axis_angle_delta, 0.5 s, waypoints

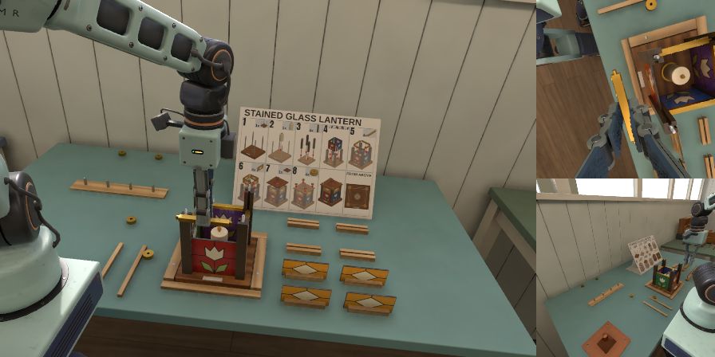R 181 -275 236, 0 1 -100, 100 0 0, 11. Base. Camera -375 -401 657, 86 2 -51, 7 -99 8

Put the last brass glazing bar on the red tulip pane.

position: 5.9 -0.8 -1.4; rotation: -0.81 -0.13 0.58 0.8; gripper: 0.0
base: 0.0 0.0 0.0
